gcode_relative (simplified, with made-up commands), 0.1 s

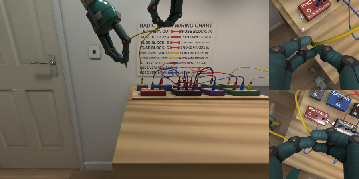R 534 -92 265, 32 11 -94, 42 -91 4, 0, tips 0 -8 129, 12 3 130, -12 3 130. L 504 37 164, 24 -44 -86, -62 -75 22, 0, tips 0 8 145, 12 -12 147, -12 -2 144. Base. Head 0 13. Camera 190 0 125, 98 0 -22, 0 -100 0

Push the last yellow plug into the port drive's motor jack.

T1 G91 G1 X9.0 Y-11.5 Z-2.0 A-0.4 B0.2 C0.9 S0.0
T2 G91 G1 X8.7 Y-12.0 Z0.4 A1.2 B0.0 C1.1 S0.0
